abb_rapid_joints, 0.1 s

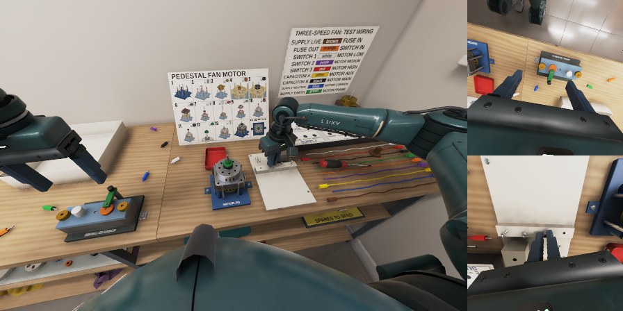R joints 83 48 -92 100 -96 84 -142, 467 -217 50, 0 0 -100, -26 97 0, 8. L joints 108 68 -84 127 109 -103 62, 333 261 231, 1 -1 -100, -1 100 -1, 88. Torso joints 383. Base. Head -10 45. Camera 109 -13 473, 70 -12 -71, -17 -99 0
T_ROB_R: MoveAbsJ [83.1,47.6,-91.8,100.5,-96.0,84.0,-141.8], vmax, fine, tool0;
T_ROB_R: g_MoveTo 7.9;
T_ROB_L: MoveAbsJ [108.3,67.8,-84.3,126.8,109.4,-103.1,62.1], vmax, fine, tool0;
T_ROB_L: g_MoveTo 87.6;
Set_torso [382.6];
Set_base [0.0,0.0,0.0];
Set_head [-9.5,45.0];

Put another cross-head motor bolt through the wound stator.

T_ROB_R: MoveAbsJ [84.5,47.8,-90.9,101.1,-94.7,85.7,-141.7], vmax, fine, tool0;
T_ROB_R: g_MoveTo 5.6;
T_ROB_L: MoveAbsJ [108.3,67.9,-84.3,126.8,109.5,-103.1,62.1], vmax, fine, tool0;
Set_base [-0.2,-0.1,0.0];
Set_head [-9.4,45.0];
